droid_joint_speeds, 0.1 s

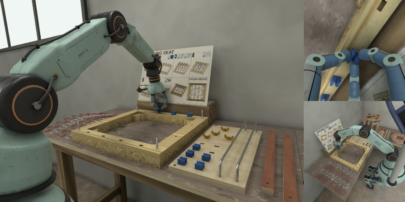R joints -8 41 62 -5 56 12, 649 83 58, 17 -2 -99, 99 -2 17, 19, tips 0 -16 145, 15 9 145, -16 9 145. Torso joints 152. Base. Camera -200 -458 283, 81 56 -18, 56 -83 -4

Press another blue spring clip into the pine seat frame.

[0.00, 0.00, 0.00, 0.00, 0.00, 0.00, 0.97, 0.000, 0.000, 0.000, 0.000, 0.000, 0.000, 0.000, 0.000, 0.000, 0.000, 0.000, 0.000, 0.00]
